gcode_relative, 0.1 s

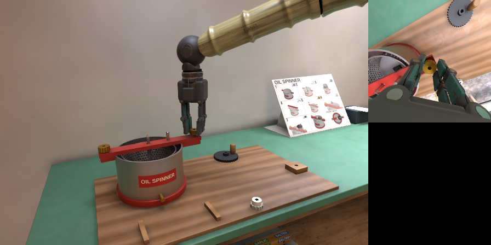R 874 -270 187, 0 0 -100, -83 -56 0, 29. Camera 300 163 410, 79 -54 -28, -58 -82 -5

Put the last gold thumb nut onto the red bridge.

G91 G1 X0.2 Y0.4 Z-0.2 A0.1 B-0.1 C-11.8 S17.6
